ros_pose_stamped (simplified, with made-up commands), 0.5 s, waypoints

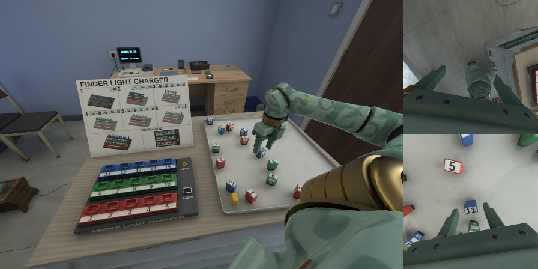R 302 -532 53, 1 1 -100, -30 -95 -1, 56. L 379 377 231, 0 0 -100, 34 -94 0, 110. Base. Head -44 39. Camera 150 -59 470, 56 -54 -62, -69 -72 0
right_pose: {position: {x: 0.3016, y: -0.5319, z: 0.0535}, orientation: {x: -0.989, y: 0.151, z: -0.002, w: 0.007}}
right_gripper: {position: 0.0557}
left_pose: {position: {x: 0.3793, y: 0.3769, z: 0.2314}, orientation: {x: -0.985, y: -0.173, z: 0.002, w: 0.002}}
left_gripper: {position: 0.1100}
base: {forward: 0.0000, left: 0.0000, turn_left: 0.000}
head: {pan: -0.763, tilt: 0.674}

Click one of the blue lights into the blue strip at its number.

right_pose: {position: {x: 0.3018, y: -0.5317, z: 0.0352}, orientation: {x: -0.989, y: 0.150, z: -0.003, w: 0.007}}
right_gripper: {position: 0.0000}
left_pose: {position: {x: 0.3802, y: 0.3765, z: 0.2310}, orientation: {x: -0.985, y: -0.173, z: 0.002, w: 0.002}}
base: {forward: 0.0003, left: 0.0003, turn_left: 0.001}
